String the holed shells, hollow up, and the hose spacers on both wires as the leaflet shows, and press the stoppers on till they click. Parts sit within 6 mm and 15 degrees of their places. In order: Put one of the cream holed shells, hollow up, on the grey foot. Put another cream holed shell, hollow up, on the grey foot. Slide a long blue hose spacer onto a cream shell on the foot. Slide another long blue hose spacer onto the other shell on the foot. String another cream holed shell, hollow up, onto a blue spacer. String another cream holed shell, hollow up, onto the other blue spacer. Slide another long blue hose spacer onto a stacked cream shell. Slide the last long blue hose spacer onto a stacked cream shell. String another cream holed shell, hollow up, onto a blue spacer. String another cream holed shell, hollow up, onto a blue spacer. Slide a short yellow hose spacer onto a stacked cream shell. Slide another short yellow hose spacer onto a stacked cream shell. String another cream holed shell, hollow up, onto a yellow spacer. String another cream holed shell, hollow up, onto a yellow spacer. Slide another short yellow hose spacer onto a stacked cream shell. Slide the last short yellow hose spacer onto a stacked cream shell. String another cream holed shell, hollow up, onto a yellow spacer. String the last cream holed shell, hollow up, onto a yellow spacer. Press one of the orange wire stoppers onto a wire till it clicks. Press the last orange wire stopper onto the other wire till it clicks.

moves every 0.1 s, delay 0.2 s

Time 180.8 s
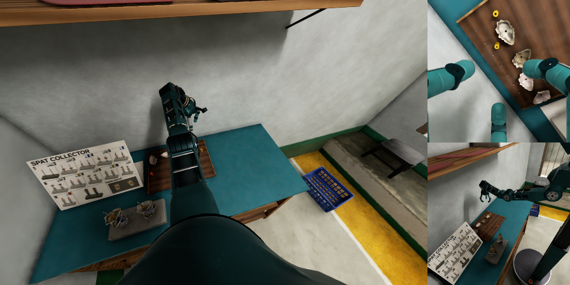C550 R471636398498600506429503429059t500462652i533519652m467519653e479591320

R499519500e500519500
R500524500e500522500
R500526500e500523499
R500524500e500522500
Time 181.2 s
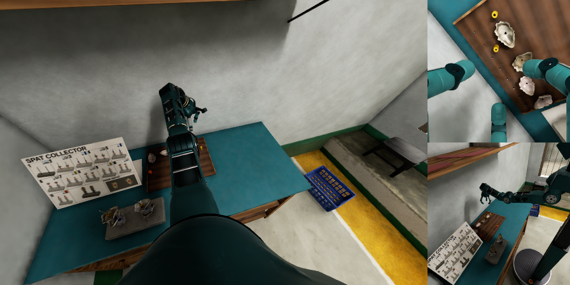C550 R471637398498600506429503429059t500462652i533519652m467519653e479590320

R500521500e500521500
R500520500e500521500
R500521500e500521500
R500521500e500521500
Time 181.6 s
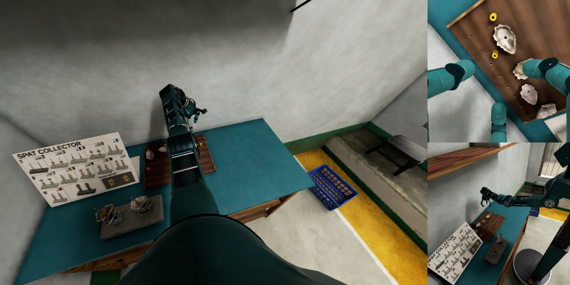C550 R471638398498600506429503429059t500462652i533519652m467519653e479591320

R500520500e500520500
R500519500e500520500
R500519500e500520500
R500520500e500521500
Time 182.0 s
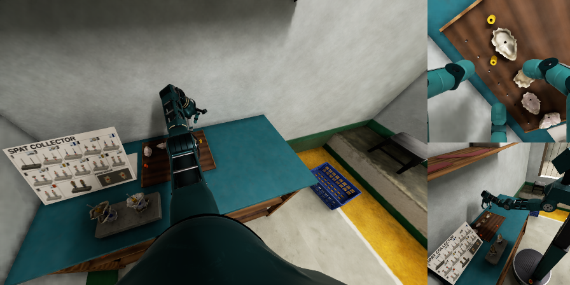C550 R471638398498600506429503429059t500462652i533519652m467519653e479591320

R500522500e500522500
R500521500e500522500
R500522500e500522500
R500522500e500522500
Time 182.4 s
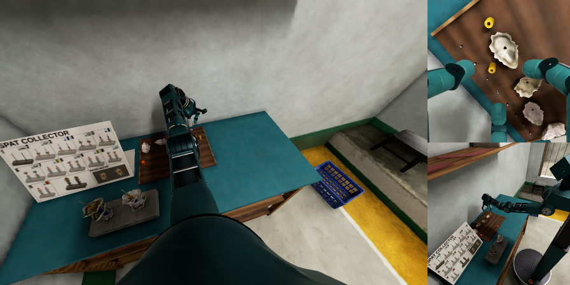C550 R471638398498600506429503429059t500462652i533519652m467519653e479590320

R500522500e500522500
R500520500e500522500
R500517500e500521500
R500512500e500516500
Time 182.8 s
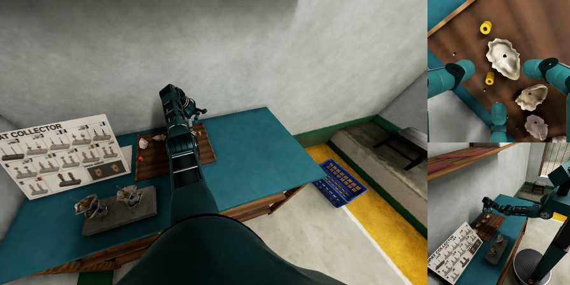C550 R471638398498600506429503429059t500462652i533519652m467519653e479590320

R500506500e500508500
hold
hold
hold
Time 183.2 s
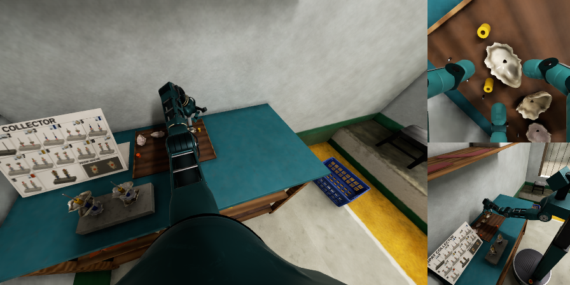C550 R471636398498600507429503429059t500462652i533519652m467519653e479591320

hold
hold
R501515501
R501527501500501500500m501500500
R500528501t500503500i495497499m505497499
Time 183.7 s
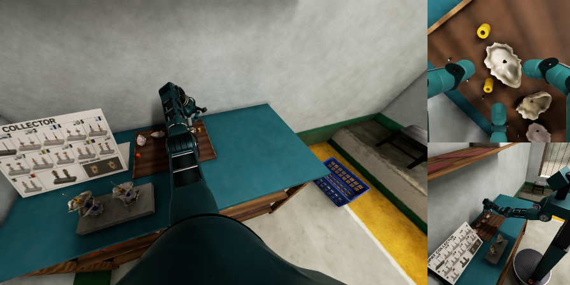C550 R471636398498600506429503429059t500462652i533519652m467519653e479591320

R500521501t500501500i499499500m501499500
R500514500t500503499i496498499m504498499
R500509499t500499500i502501500m498501500
hold
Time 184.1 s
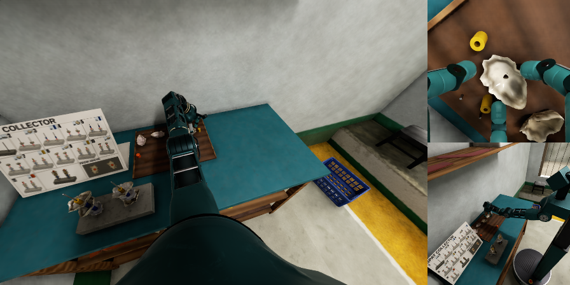C550 R471647398499600506429503430054t500464652i530517652m470517652e480592320

R500502500i502501501
hold
Rt500504500i496498500m504498500
hold
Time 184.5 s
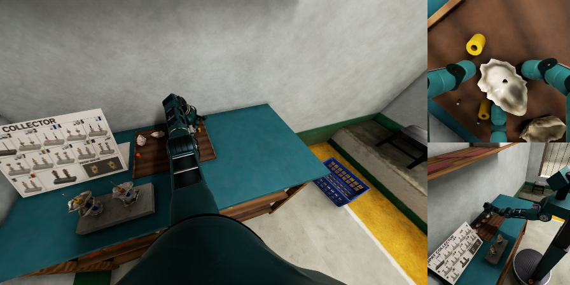C550 R471649398498600506429503430056t500464652i532518652m469518652e480593320

Rt500504500i496497500
Rt500504500i496498500m504498500
Rt500504500i496498500
Rt500504500i496498500m504498500
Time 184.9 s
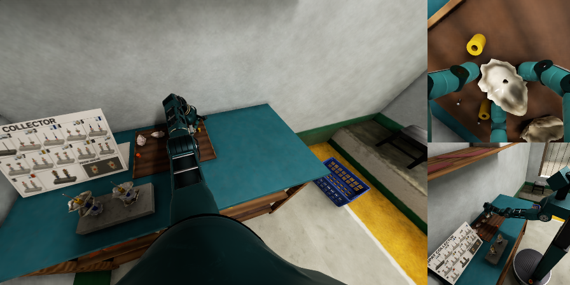C550 R471649398498600506429503430047t500468652i528516652m472516652e480593320

Rt500501500i501500500m499500500
Rt500502499i496497498m504498498
Rt500505498i491495496m508495497
hold
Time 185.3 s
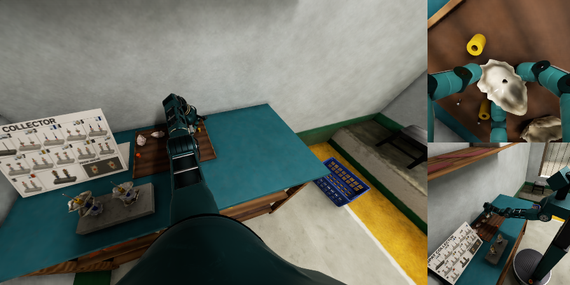C550 R471649398498600506429503430044t500471652i527515653m473515652e480593320

R500498500
R500495500
R500489500
R500483500
